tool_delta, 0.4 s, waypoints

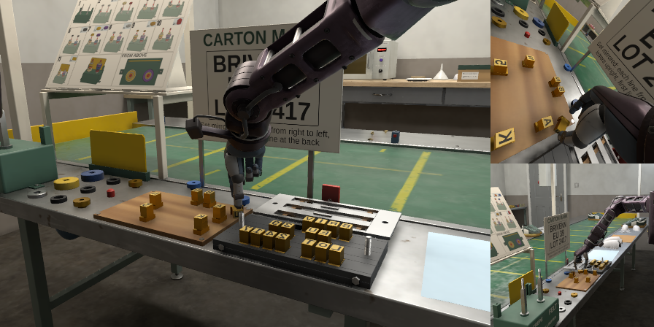R -18 208 611, -1 100 1, -13 -2 99, 22, tips 13 15 104, 13 63 106, 5 37 62, -8 34 55, -18 33 50. Base. Camera 242, 0 24 97, 100 1 0

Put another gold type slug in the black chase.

R500500520499500499501t501500500i500500500m500500500r500500500l500500500
